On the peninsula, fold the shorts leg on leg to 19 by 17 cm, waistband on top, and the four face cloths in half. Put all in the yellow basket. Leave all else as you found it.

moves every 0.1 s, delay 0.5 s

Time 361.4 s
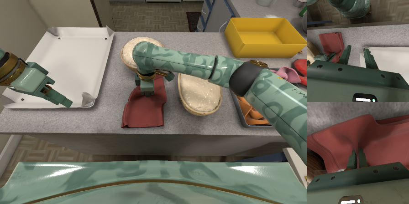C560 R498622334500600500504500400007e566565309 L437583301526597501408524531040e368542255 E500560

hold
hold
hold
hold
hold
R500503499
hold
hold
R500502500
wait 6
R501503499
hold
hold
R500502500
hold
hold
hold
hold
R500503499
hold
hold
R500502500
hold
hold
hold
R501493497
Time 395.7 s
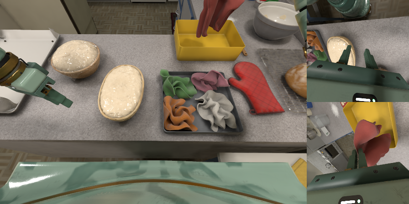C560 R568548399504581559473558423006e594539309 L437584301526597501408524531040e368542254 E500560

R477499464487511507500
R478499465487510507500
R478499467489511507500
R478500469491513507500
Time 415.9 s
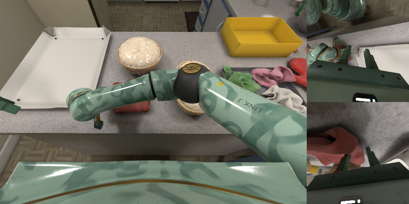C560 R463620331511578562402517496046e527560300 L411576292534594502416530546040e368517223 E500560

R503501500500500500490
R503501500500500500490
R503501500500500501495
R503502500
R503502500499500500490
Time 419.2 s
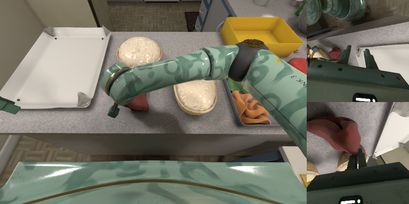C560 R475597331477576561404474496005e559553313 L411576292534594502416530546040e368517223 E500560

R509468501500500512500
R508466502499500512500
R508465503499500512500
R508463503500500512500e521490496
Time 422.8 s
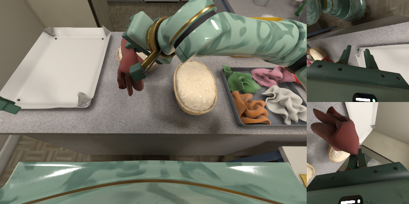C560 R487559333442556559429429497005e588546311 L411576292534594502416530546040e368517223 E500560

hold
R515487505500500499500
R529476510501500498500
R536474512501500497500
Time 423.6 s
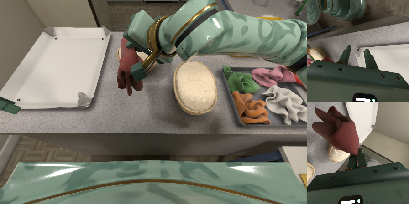C560 R489557334442556559429430497005e591544310 L411576292534594502416530546040e368517223 E500560

R537497514500500496500
R537497514500500496500
R537497514500501496500
R538497515501501496500
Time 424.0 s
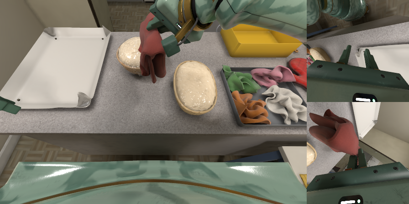C560 R504549340445559559425434497005e603538305 L411576292534594502416530546040e368517223 E500560

R538498515501500496500
R539499515500500496500
R539499515500500496500
R539499515500501495500
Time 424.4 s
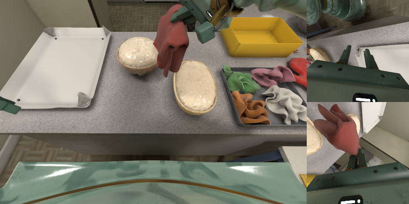C560 R519547346448562559422438496005e615537297 L411576292534594502416530546040e368517223 E500560

R540499515500501495500
R540499515500500496500
R537499514500500496500
R524500509
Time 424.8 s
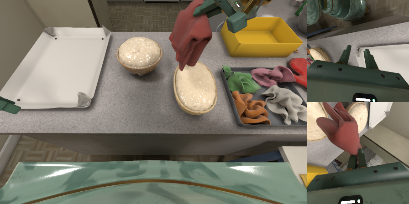C560 R535547352452564559418443496005e623537289 L411576292534594502416530546040e368517223 E500560

R509500503
hold
hold
hold
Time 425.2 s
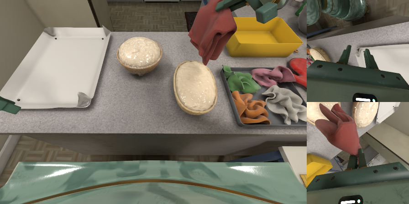C560 R552546359456567559415448496005e628536283 L411576292534594502416530546040e368517223 E500560

R500499500
B500498500
B501492500
B502483501
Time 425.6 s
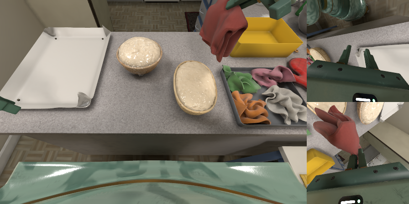C560 R558547361458568560414450496005e629536281 L411576292534594502416530546040e368517223 E500560

B503473501
B504463501
B505456501
B505450501
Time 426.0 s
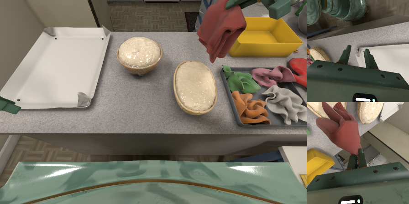C560 R558546361458568560414450496005e629536281 L411576292534594502416530546040e368517223 E500560

B506445501
B506441501
B506440502
B507440502
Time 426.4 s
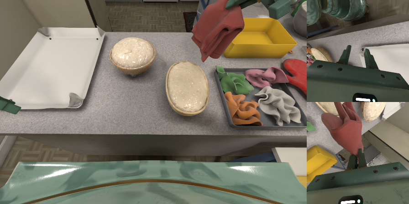C560 R558546361458568560414450497005e630536281 L411576292535594502417530546040e369517224 E500560

B507444501
B506448501
B505454501
B504461501
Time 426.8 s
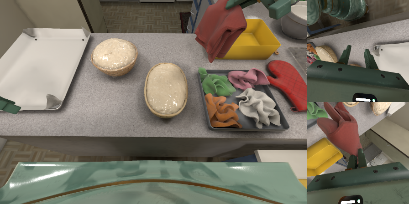C560 R558546361458568560414450497005e629536281 L411576292534594502416530546040e368517224 E500560

B503470501
B502479501
B501489500
hold
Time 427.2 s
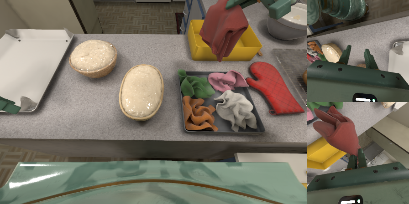C560 R558547361458568559414450497005e629536281 L411576292534594502416529546040e368517223 E500560

hold
hold
hold
hold
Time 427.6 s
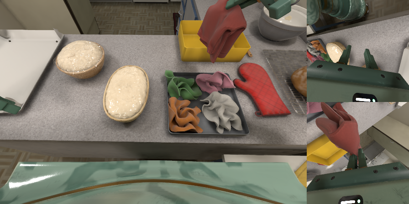C560 R558547361457568559414449496005e628536281 L411576292534594502416529546040e367517223 E500560

hold
hold
hold
hold
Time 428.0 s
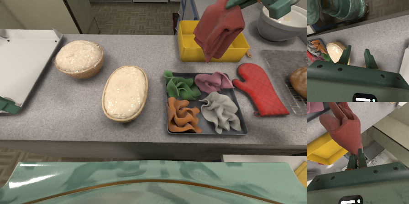C560 R558546361458568560414450497005e629536281 L411576292534594502416530546040e368517224 E500560

hold
hold
hold
hold
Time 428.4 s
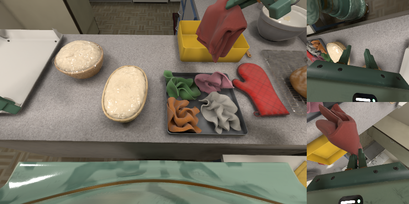C560 R558546361458568560414450496005e629536281 L411576292534594502416530546040e368517224 E500560

hold
hold
hold
hold
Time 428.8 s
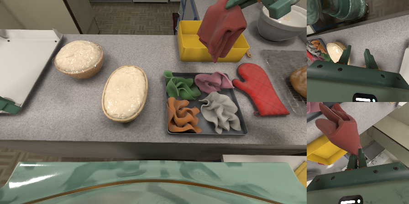C560 R558546361458568560414450496005e629536281 L411576292534594502416530546040e368517223 E500560

hold
hold
hold
hold
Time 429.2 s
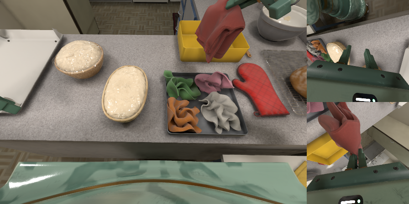C560 R558546361458568560414450496005e629536281 L411576292534594502416530546040e368517223 E500560

hold
hold
hold
hold
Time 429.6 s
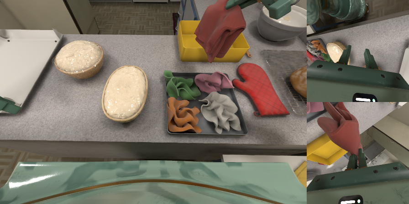C560 R558546361458568560414450496005e629536281 L411576292534594502416530546040e368517223 E500560

hold
hold
hold
hold
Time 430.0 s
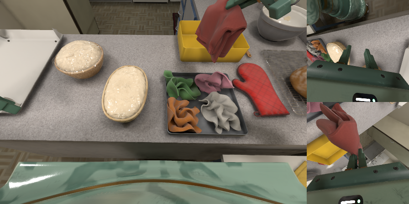C560 R558546361458568560414450496005e629536281 L411576292534594502416530546040e368517224 E500560

hold
hold
hold
hold
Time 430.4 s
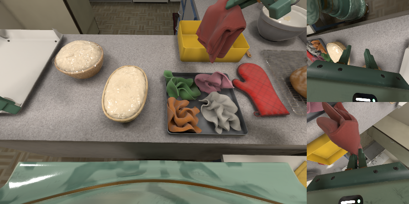C560 R558546361458568560414450496005e629536281 L411576292534594502416530546040e368517224 E500560

hold
hold
hold
hold
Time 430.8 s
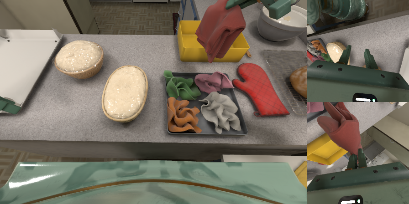C560 R558546361458568560414450496005e629536281 L411576292534594502416530546040e368517224 E500560

hold
hold
hold
hold
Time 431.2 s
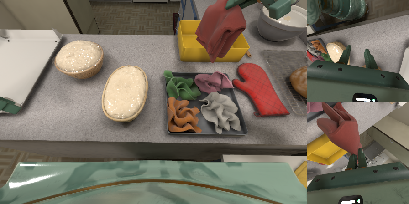C560 R558546361458568560414450496005e629536281 L411576292534594502416530546040e368517224 E500560

hold
hold
hold
hold
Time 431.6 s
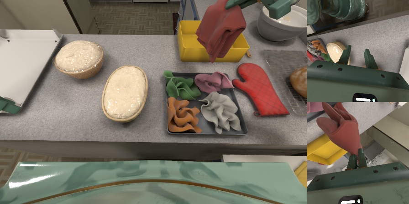C560 R558546361458568560414450496005e629536281 L411576292534594502416530546040e368517224 E500560

hold
hold
hold
hold
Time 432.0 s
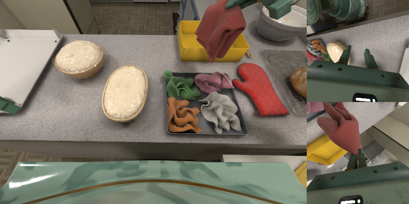C560 R558546361458568560414450496005e629536281 L411576292534594502416530546040e368517223 E500560

hold
hold
hold
hold
